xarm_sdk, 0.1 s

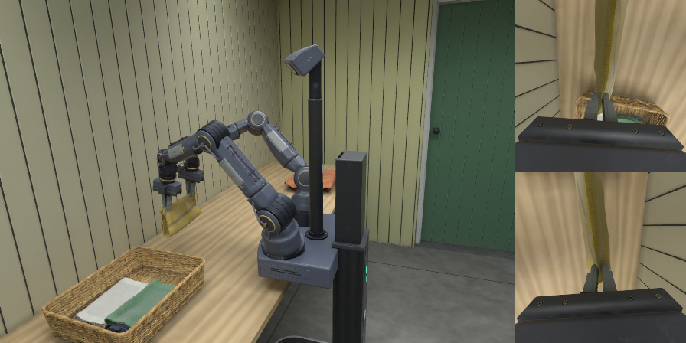R 577 -53 1057, 17 -1 -99, 99 0 17, 8. L 578 127 1057, 17 0 -99, -99 0 -17, 8. Base. Camera -350 1312 1612, 38 -88 -28, -92 -38 -5
right.set_servo_cartesian([577.2, -53.2, 1057.5, 170.1, 0.4, 89.8])
right.set_gripper_position(64)
left.set_servo_cartesian([578.2, 127.3, 1057.3, -170.2, -0.1, -89.8])
left.set_gripper_position(59)
base.move(0.0, 0.0, 0.0)

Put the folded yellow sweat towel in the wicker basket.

right.set_servo_cartesian([594.8, -32.8, 1068.6, 169.1, 0.5, 89.8])
right.set_gripper_position(34)
left.set_servo_cartesian([595.8, 147.5, 1068.5, -169.5, 0.2, -90.0])
left.set_gripper_position(32)
base.move(-0.2, 0.1, 0.0)
